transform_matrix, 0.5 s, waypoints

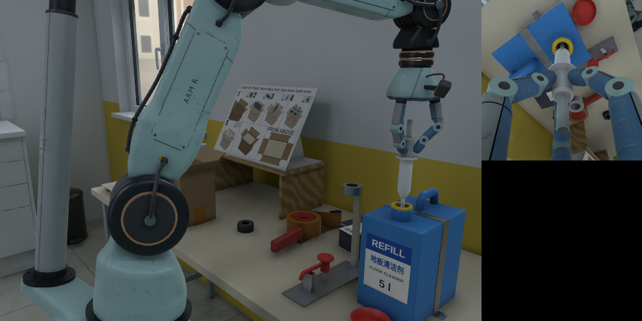R 398 -253 362, 0 0 -100, -30 95 0, 16, tips 0 -15 146, 15 8 146, -14 8 146. Base. Camera -386 -494 524, 74 63 -24, 65 -76 -1
matrix: -0.954 -0.300 -0.002 0.398 -0.300 0.954 -0.001 -0.253 0.002 -0.001 -1.000 0.362; gripper: 0.016; thumb: 0.000 -0.015 0.146; index: 0.015 0.008 0.146; middle: -0.014 0.008 0.146
base: 0.000 0.000 0.000

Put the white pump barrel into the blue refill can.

matrix: -0.954 -0.300 0.001 0.398 -0.300 0.954 -0.004 -0.253 0.000 -0.004 -1.000 0.295; gripper: 0.001; thumb: 0.000 0.000 0.138; index: -0.004 -0.003 0.134; middle: 0.006 -0.004 0.133
